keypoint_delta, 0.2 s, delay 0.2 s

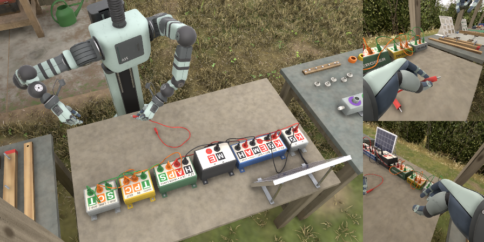R -446 983 720, 47 85 24, 45 0 -89, 14, tips 13 21 104, 13 58 105, 5 36 62, -9 33 56. L -222 1137 845, -76 64 6, 8 0 100, 2, tips 12 -29 105, 14 -48 106, 5 -38 53, -8 -37 47. Base. Camera 1238, 0 81 58, 100 0 0

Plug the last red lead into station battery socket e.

R500500500498500504502500496t500499500i500500500m500500500r500501500 L555434487472461483475461491t502488496i502512495m500500500r500500500 B500500500
